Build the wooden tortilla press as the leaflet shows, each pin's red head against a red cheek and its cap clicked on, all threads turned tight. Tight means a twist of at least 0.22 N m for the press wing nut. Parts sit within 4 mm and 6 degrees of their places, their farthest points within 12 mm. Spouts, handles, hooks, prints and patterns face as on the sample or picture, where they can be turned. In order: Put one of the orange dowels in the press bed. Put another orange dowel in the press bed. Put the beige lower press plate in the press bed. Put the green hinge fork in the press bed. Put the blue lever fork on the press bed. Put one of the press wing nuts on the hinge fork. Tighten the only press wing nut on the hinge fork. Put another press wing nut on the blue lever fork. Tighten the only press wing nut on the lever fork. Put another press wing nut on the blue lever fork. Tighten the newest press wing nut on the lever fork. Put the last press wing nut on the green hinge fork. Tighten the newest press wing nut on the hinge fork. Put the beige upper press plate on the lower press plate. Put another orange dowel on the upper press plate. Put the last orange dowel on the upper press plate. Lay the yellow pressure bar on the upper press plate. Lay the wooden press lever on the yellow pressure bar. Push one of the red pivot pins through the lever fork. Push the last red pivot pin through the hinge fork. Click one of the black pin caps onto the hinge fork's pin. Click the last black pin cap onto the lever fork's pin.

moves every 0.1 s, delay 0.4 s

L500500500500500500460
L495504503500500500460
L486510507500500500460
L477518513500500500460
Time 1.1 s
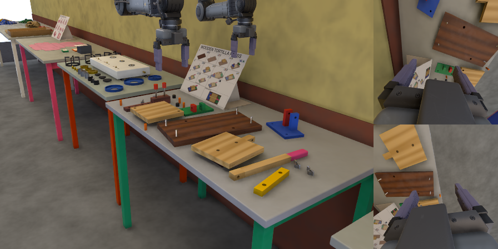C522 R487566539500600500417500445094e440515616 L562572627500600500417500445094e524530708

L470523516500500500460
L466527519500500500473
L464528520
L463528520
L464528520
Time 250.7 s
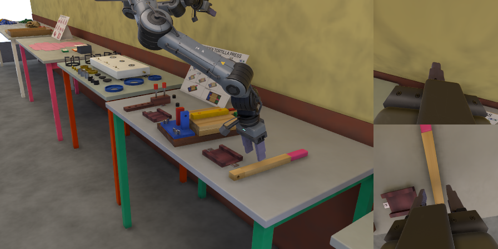C522 R557631502525596516550501414052e476529507 L538537752569542559565500424000e422529751

hold
R500500500500499500500 L499500500
hold
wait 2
R500508500
R501517500
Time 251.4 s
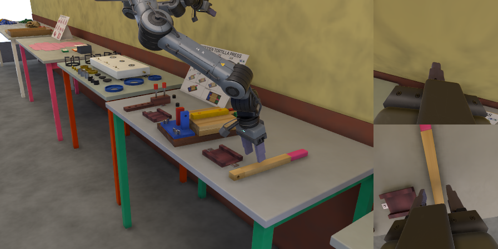C522 R557632502525596516551501414052e477529507 L538537752569542559565500424000e422529751

R501520501499501500500
R501520500
R500519500
R500515500
R500508500
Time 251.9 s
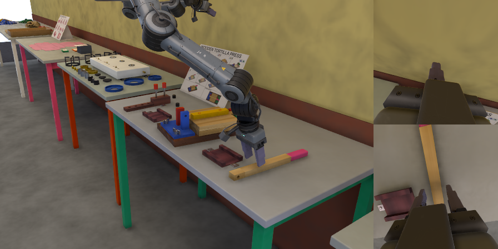C522 R557637502525596516551501414052e479531510 L538537752569542559565500424000e422529751

hold
hold
R500500499500500500460
R500500499500500500460
R500500500500500500460
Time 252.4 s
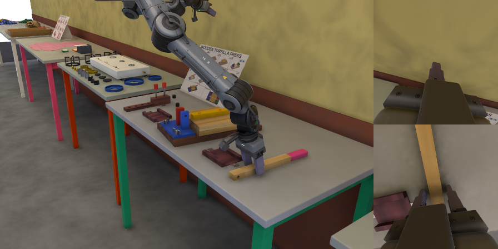C522 R557644502525596515550500413052e486533516 L538537752569542559565500424000e422529751

R500500500500500500460
R500500500500500500466
hold
hold
hold
R500488500
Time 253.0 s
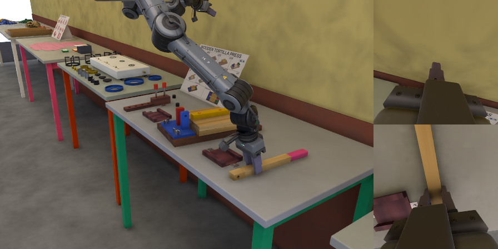C522 R557644502525596515550500413030e486532516 L538537752569542559565500424000e422529751

R500474500
R500461499
R500452500
R499448503
R497450509
R490462523
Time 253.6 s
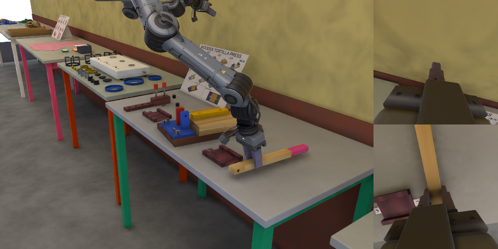C522 R557637502524596514550500413029e481532511 L538537752569542559564500424000e422529751

R482476536501501500500
R477489544e474506498
R477496546501501499500e476510503
R478500547501502499500
R477500547501502500500
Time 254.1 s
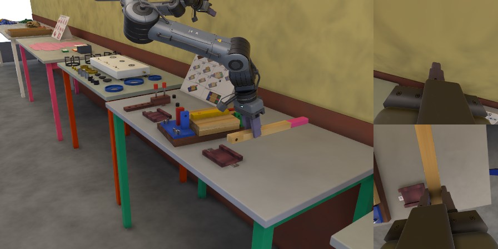C522 R554612509525596514550500413029e468523499 L538537752569542559564500424000e422529751

R476500547501501500500
R477500547501501500500
R477500547501501500500
R477499547500501500500
R477499547500502500500
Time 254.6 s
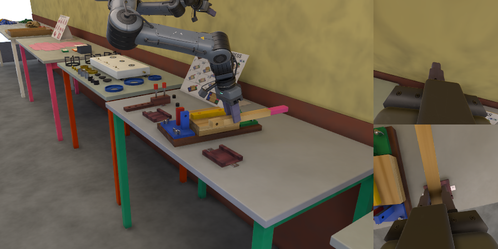C522 R541610535525596513546500411029e455528500 L538537752569542559565500424000e422529751

R477500547
R477500547501501499500
R477500546501501499500
R476500545501502500500
R479500541
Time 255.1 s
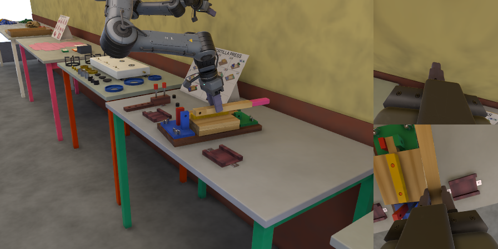C522 R527610561525596513543500410029e449535506 L538537752569542559565500424000e422529751

R485504531
R491508519
R495505508
hold
hold
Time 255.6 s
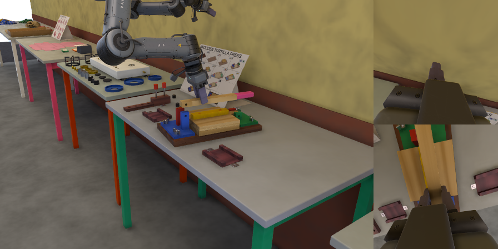C522 R515611585526596513541501409029e444544517 L538537753569542559565501424000e422529751

R501500500500501499500
hold
hold
hold
hold
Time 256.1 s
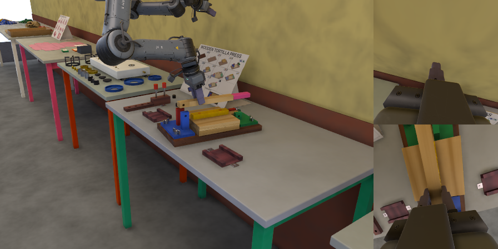C522 R513613589526596513541501409029e444544518 L538537752569542559565500424000e422529751

R501499500
R501498500
hold
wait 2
R501503499500500500500
R501506498
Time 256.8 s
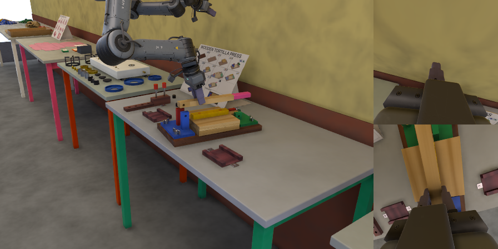C522 R513613589526596512541501409029e444544517 L538537752569542559565500424000e422529751

R501505499500500500500
R500504500
R500504500
R501503499
R501503500
R500503500
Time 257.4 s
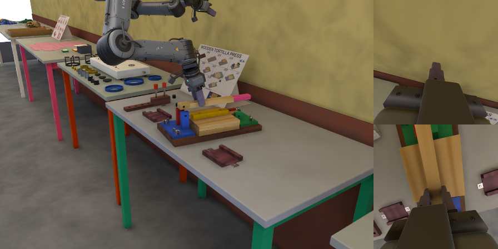C522 R514615588526596512541501409029e444544517 L538537752569542559565500424000e422529751

R500502500
hold
hold
R500503500
R500506500
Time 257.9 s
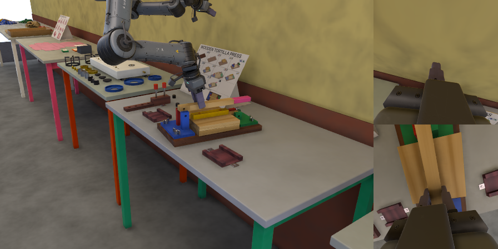C522 R514617588526596512541501409029e445544517 L538537752569542559565500424000e422529751

R500508500
R501508500
R500507500
R500507500
R500504500
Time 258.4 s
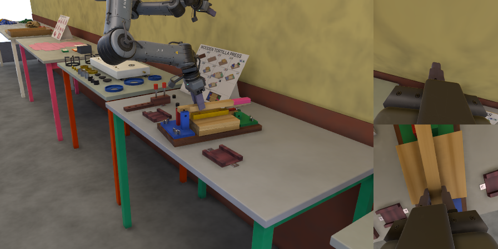C522 R513619588526596512541501409029e445543516 L538537752569542559565500424000e422529751

R500501500
hold
hold
R500500500499500500518
hold
